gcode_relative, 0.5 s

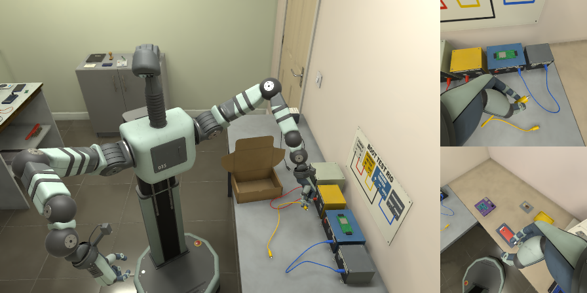R 483 -298 384, -37 65 -67, 81 -14 -57, 13, tips 12 22 104, 12 59 105, 5 36 62, -8 34 56. L 500 401 225, 42 -61 -67, -20 -78 59, 2, tips 13 -27 105, 13 -48 106, 6 -37 57, -8 -35 50. Base. Camera 1024 -326 1150, -68 42 -60, 53 85 -1

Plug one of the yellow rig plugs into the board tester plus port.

T1 G91 G1 X-0.2 Y-0.3 Z0.0 A0.0 B0.0 C0.0 S13.1
T2 G91 G1 X0.1 Y45.8 Z-2.4 A7.2 B0.9 C26.3 S0.0
T2 M100 (middle) 0.0 -1.0 -2.1
T2 M100 (ring) 0.0 0.0 -1.2
